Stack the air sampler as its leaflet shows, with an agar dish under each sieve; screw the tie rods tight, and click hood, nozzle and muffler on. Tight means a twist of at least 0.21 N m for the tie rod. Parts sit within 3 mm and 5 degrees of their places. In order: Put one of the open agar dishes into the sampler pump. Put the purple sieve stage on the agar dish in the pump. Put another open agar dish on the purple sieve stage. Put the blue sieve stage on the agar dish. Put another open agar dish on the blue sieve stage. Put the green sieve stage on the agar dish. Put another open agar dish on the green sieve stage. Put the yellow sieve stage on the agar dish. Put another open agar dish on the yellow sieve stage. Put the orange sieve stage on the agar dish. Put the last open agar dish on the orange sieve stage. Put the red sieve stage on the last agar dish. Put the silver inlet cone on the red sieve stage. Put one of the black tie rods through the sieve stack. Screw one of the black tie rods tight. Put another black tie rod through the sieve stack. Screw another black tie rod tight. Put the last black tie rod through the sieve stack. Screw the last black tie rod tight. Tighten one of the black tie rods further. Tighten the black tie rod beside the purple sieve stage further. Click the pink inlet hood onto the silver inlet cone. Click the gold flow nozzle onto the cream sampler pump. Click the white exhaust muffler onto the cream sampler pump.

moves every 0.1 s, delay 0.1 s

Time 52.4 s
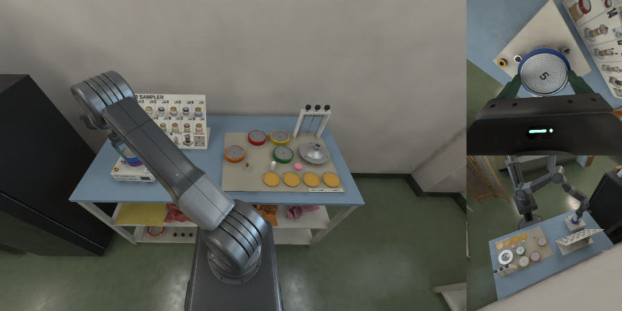C549 R376672406500600500560500580096e426562346 E501549

hold
R501499499
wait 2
R501500499500500500514
R501500499500500500509
hold
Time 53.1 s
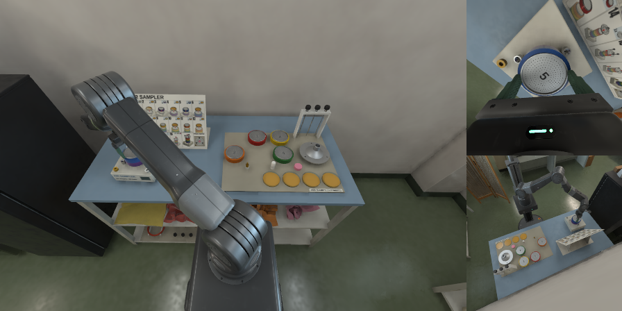C549 R376673406500600500560500580096e425562346 E501549

hold
R501499499
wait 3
R503488499
R508479498
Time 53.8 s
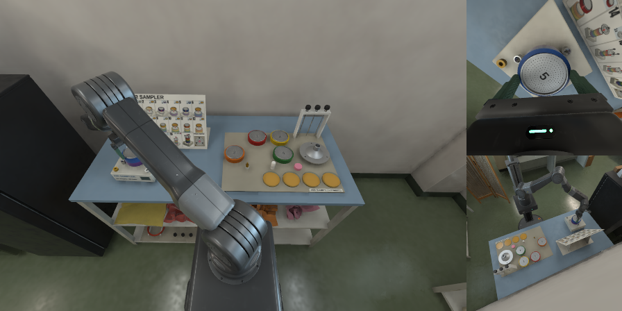C549 R376673406500600500560500580105e425562346 E501549

R523478496
R540485494500501500500
R550494493500502500500
R552502492
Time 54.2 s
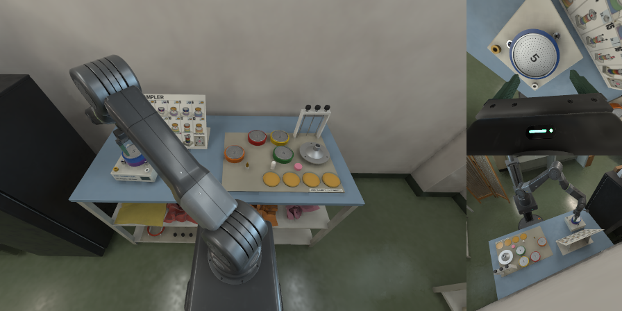C549 R388665404500600500561500579105e432553345 E501549

R553506492500501500500
R553507492500502500500
R553507492
R553507492500501499500
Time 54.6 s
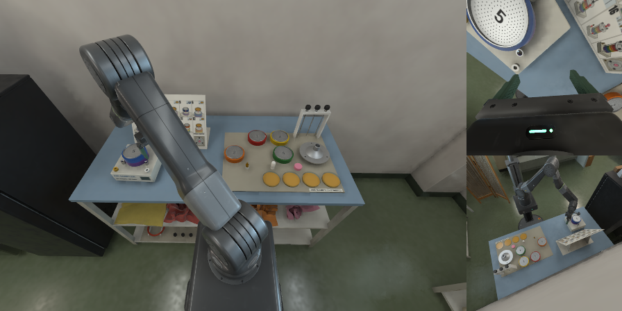C549 R410668401499600500563500578105e442543345 E501549

R553507492500501499500
R553507492500502500500
R553507492
R554507491500501500500
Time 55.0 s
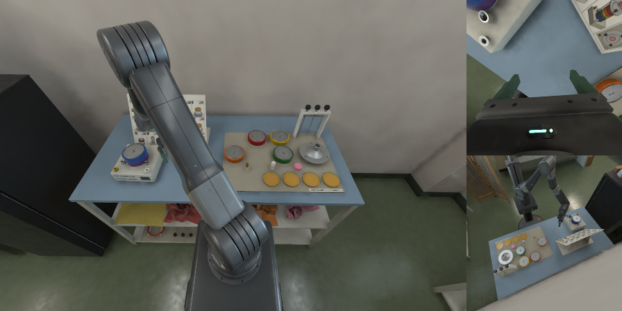C549 R432671398499600500564500577105e451538347 E501549

R553507492500501499500
R553507492500502499500
R553508492
R553507492500502500500
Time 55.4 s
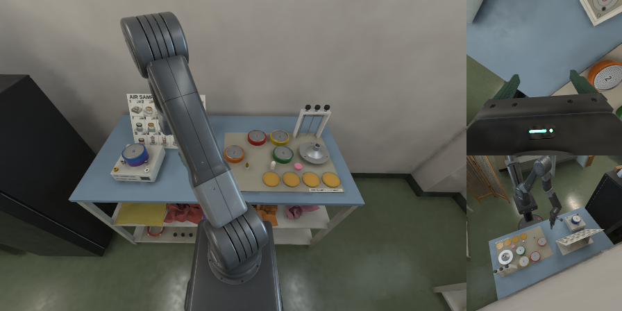C549 R455675395500600500566500575105e461535350 E501549

R553507492
R553507492500501500500
R553507492500501499500
R553507492500502499500
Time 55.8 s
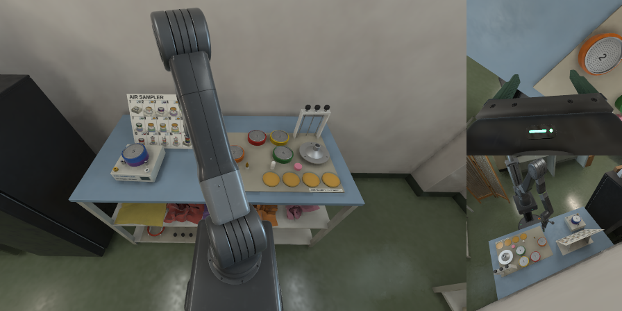C549 R478678392499600500567501574105e472534355 E501549

R553508492
R553508492500501500500
R553507492500501500500
R553507492500502499500
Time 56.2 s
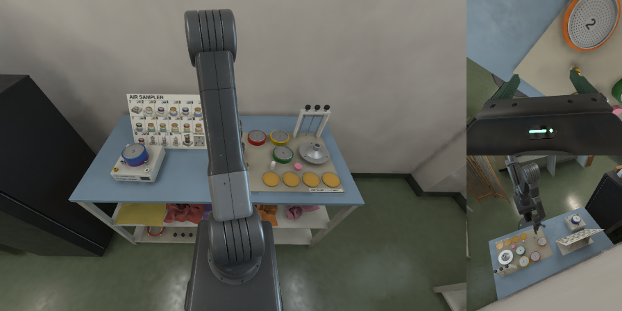C549 R500682389499600500569501573105e486536360 E501549

R552508492501502499500
R552508492
R553507492500501499500
R552508492500502499500
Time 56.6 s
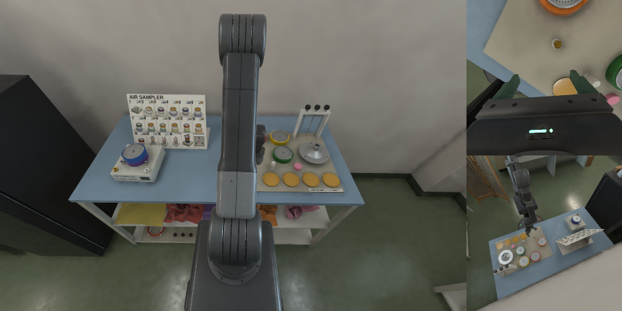C549 R523685386499600500570500571105e503538364 E501549

R549509492
R544511494500501500500
R532512495
R519512497500501499500
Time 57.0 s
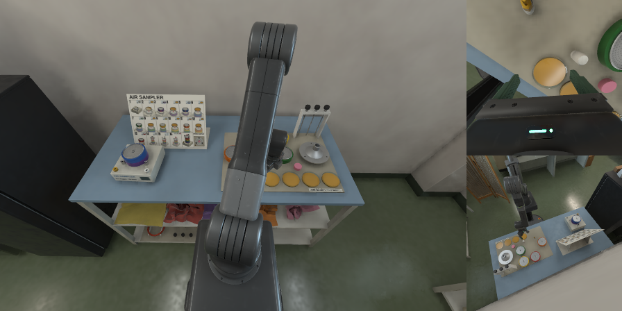C549 R543690383499600500571501570105e519542365 E501549

R507507498
hold
hold
R499500499
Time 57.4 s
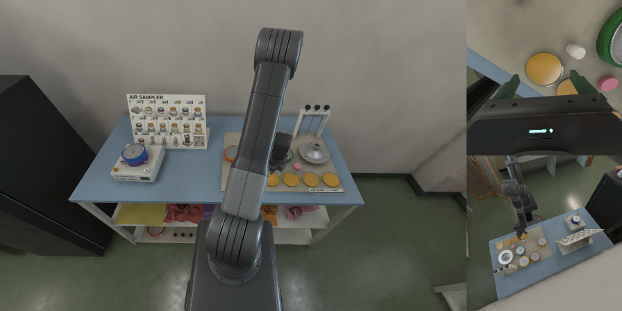C549 R546693382500600500572500570105e524545367 E501549

R499501499
R499506499
R500512500
R500515500
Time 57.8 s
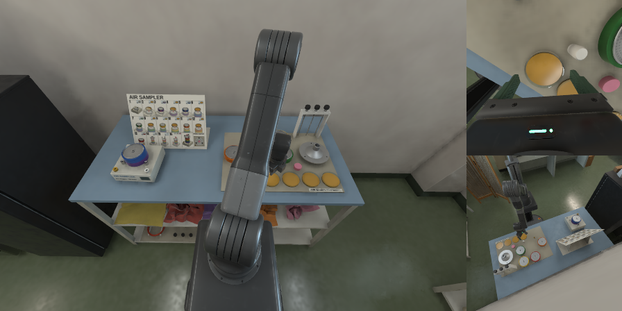C549 R546695382500600500572500570105e524546368 E501549

R500513500
R499507499
hold
hold
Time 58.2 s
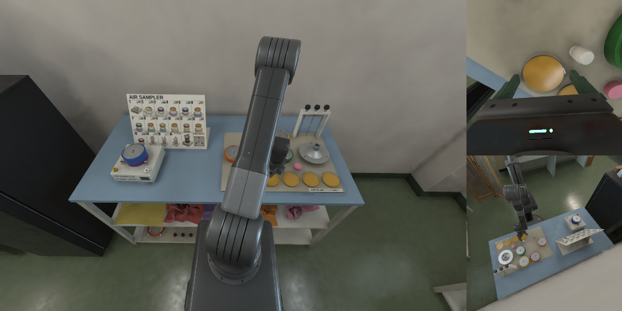C549 R546699383500600500572500570105e525551371 E501549

hold
hold
hold
R499500499
R498500499
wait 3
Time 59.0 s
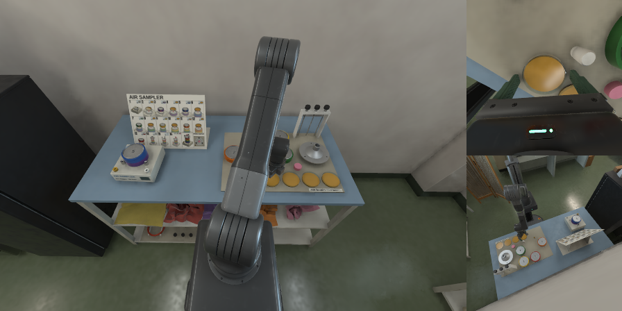C549 R545699382500600500572500570105e525551371 E501549

R500499499500500500477
hold
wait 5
R499499500500500500495
R498494500
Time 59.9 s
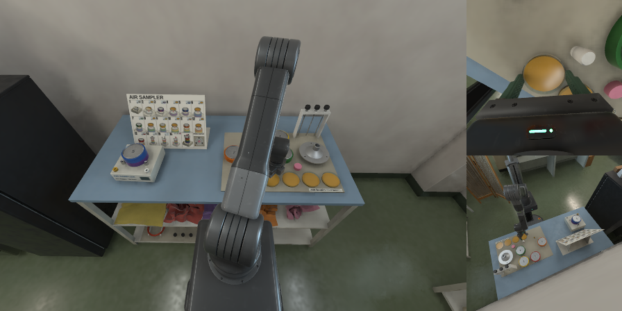C549 R545699382500600500572500570086e525551371 E501549

R495484500
R484477501500499500500
R469475503
R456478505500499500500
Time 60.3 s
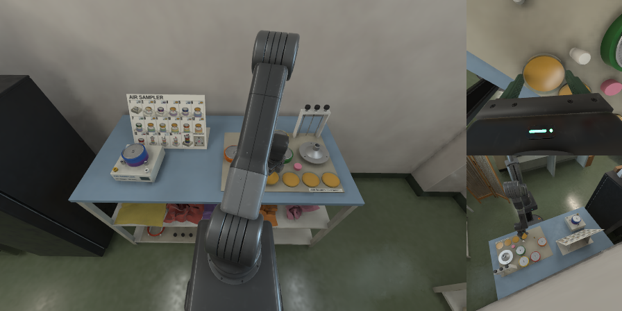C549 R542694383500600500572500570086e521546368 E501549

R449483506500498500500
R447488506
R447490506
R447490506500499501500
